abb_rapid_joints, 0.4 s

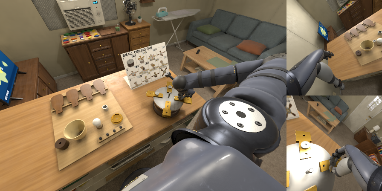R joints 82 95 -118 121 -139 84 -44, 298 -541 142, 1 0 -100, -10 -99 0, 19, tips 15 29 124, 25 63 126, 6 63 125, -9 40 62, -21 40 56. L joints 64 94 -35 138 86 -82 46, 379 332 432, 0 0 -100, -100 0 0, 96, tips 15 12 123, 21 -106 124, 4 -106 125, -13 -107 122, -28 -104 102. Torso joints 865. Base. Head -40 50. Camera 108 -49 713, 49 -41 -77, -64 -77 0
T_ROB_R: MoveAbsJ [82.3,95.2,-117.9,120.9,-138.6,84.4,-43.8], vmax, fine, tool0;
T_ROB_R: g_MoveTo 18.9;
T_ROB_R: Set_thumb [14.6,28.8,124.2];
T_ROB_R: Set_index [24.8,62.6,126.0];
T_ROB_R: Set_middle [5.7,62.9,124.9];
T_ROB_R: Set_ring [-9.5,40.3,62.0];
T_ROB_R: Set_little [-21.0,39.7,55.8];
T_ROB_L: MoveAbsJ [64.0,93.6,-35.1,138.0,86.1,-82.2,46.4], vmax, fine, tool0;
T_ROB_L: g_MoveTo 96.0;
T_ROB_L: Set_thumb [15.0,12.0,123.1];
T_ROB_L: Set_index [21.1,-105.7,124.2];
T_ROB_L: Set_middle [4.0,-106.2,125.3];
T_ROB_L: Set_ring [-12.5,-106.9,121.5];
T_ROB_L: Set_little [-28.1,-104.4,102.2];
Set_torso [864.6];
Set_base [0.0,0.0,0.0];
Set_head [-39.8,50.4];

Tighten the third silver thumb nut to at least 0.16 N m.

T_ROB_R: MoveAbsJ [83.3,84.6,-114.6,103.6,-105.9,95.8,-9.8], vmax, fine, tool0;
T_ROB_R: g_MoveTo 3.8;
T_ROB_R: Set_thumb [17.2,47.5,118.3];
T_ROB_R: Set_index [21.6,50.9,122.7];
T_ROB_R: Set_middle [5.8,55.6,121.9];
T_ROB_R: Set_ring [-9.5,40.2,58.0];
T_ROB_R: Set_little [-21.3,40.9,52.4];
T_ROB_L: MoveAbsJ [63.9,94.1,-35.4,138.5,86.0,-81.6,46.6], vmax, fine, tool0;
Set_torso [866.9];
Set_base [-0.1,0.0,0.0];
